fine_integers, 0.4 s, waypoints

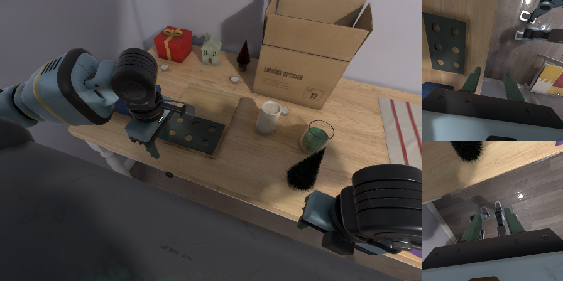R 295 -139 948, 9 -2 -100, -12 -99 0, 50. L 367 250 952, 0 -1 -100, -100 3 0, 50. Base. Head 21 55. Camera 135 26 1385, 54 20 -81, 35 -94 0
29544,-13896,94846,31228,-1862,1381,5029,36668,24963,95176,21911,-22494,126,5011,0,0,0,3608,9512

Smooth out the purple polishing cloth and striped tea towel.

29564,-13926,94867,31236,-1863,1380,5029,36662,24906,95200,21914,-22500,121,5011,0,-6030,7,3605,9524
